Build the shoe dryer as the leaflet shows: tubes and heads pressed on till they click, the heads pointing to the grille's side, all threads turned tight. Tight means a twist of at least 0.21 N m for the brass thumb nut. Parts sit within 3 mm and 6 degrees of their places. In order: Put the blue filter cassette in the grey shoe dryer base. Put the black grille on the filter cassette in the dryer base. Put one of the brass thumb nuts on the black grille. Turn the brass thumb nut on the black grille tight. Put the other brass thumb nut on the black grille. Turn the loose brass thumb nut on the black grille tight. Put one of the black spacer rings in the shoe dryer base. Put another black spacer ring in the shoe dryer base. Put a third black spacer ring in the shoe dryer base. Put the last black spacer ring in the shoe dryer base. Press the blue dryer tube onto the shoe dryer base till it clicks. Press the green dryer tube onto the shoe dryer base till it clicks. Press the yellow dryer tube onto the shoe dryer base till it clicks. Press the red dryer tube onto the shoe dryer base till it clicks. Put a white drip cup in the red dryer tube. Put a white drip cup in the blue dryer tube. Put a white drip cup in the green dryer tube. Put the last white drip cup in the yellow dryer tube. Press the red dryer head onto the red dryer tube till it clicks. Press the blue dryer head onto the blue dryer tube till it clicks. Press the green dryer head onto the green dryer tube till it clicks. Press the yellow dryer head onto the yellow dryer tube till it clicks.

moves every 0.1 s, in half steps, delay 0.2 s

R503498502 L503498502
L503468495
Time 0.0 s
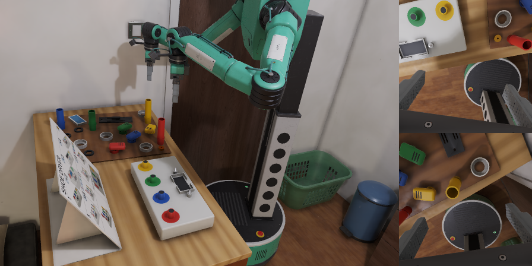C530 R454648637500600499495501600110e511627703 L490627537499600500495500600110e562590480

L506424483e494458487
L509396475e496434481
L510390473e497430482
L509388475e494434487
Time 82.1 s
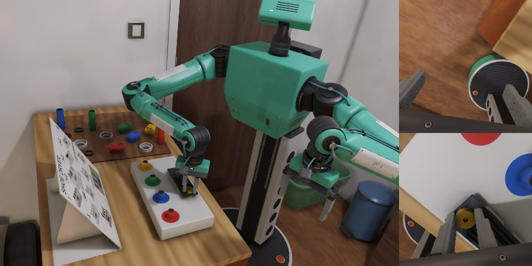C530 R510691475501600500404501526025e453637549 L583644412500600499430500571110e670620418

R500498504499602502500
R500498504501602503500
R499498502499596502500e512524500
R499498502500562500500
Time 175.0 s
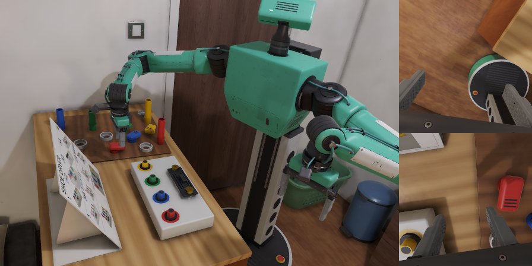C530 R435683537500600500456500590057e445628629 L583644412500600499430501571110e670620418

R416492563
R417492564
R417494564
R416494563500498500500
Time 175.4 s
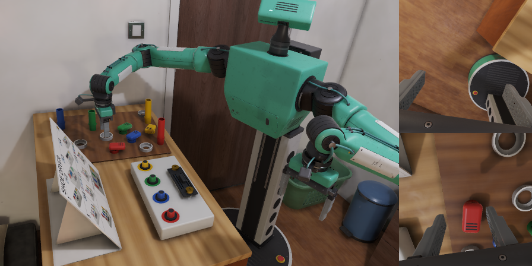C530 R416682551500600500455500590057e447623638 L583644412500600499430501571110e670620418

R416492563
R418492562
R417492561
R416492563
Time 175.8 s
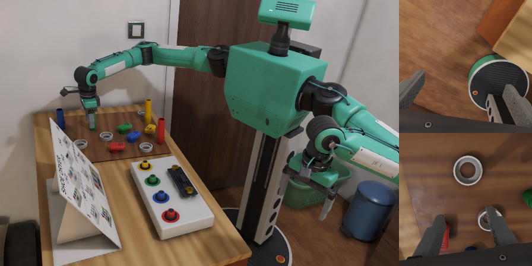C530 R397681565501600500455500589057e449621642 L583644412500600499430501571110e670620418

R417492561500498500500
R417492561e486498473
R417494561e485496467
R419496558501498503500
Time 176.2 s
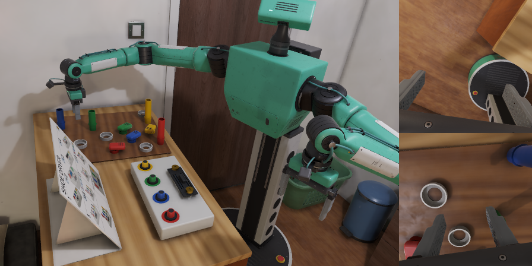C530 R381680577501600500454500589057e448621640 L583644412500600499430501571110e670620418

R423498555
R437504543
R456510532
R478506517
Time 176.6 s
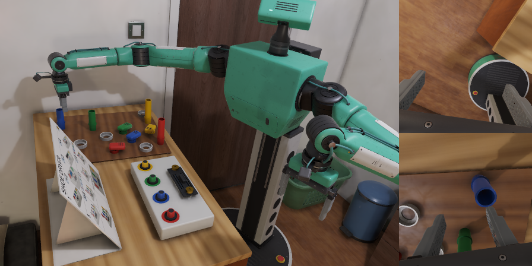C530 R360679592501600500453501588057e444621632 L583644412500600499430501571110e670620418

hold
hold
R504498500500500500500
R503498499
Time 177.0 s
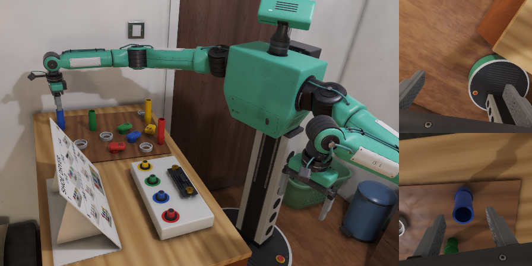C530 R354681597500600500453500588057e442622626 L583644412500600499430501571110e670620418

hold
R503502499
R506530499
R507558497
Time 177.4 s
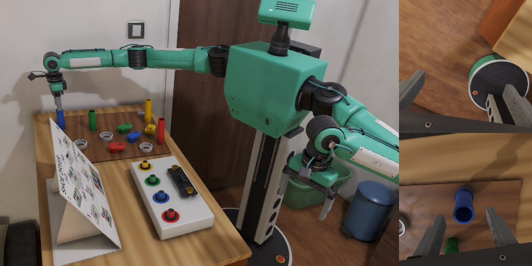C530 R354681596500600500453500588057e442622626 L583644412500600499430501571110e670620418

R506560499
R504544500
R503524499
R503508499
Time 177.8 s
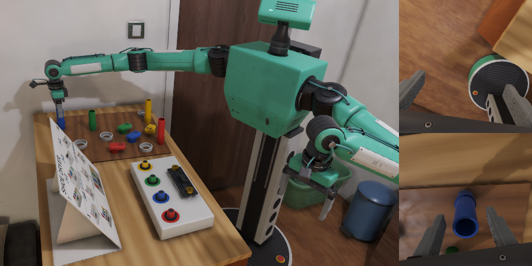C530 R355691596500600500453500588057e443626625 L583644412500600499430501571110e670620418

hold
R503498502500500500460
R503498502500500500460
R502498501500500500460
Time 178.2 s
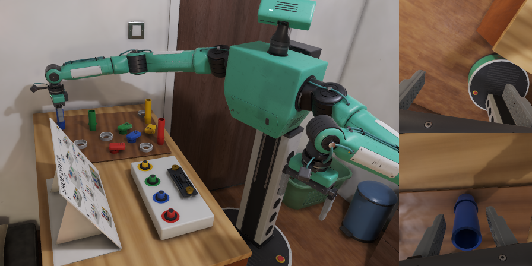C530 R355694596500600500453500588057e443627624 L583644412500600499430501571110e670620418

R502496501500500500490
R502496501500500500490
R502496501499500502490
hold
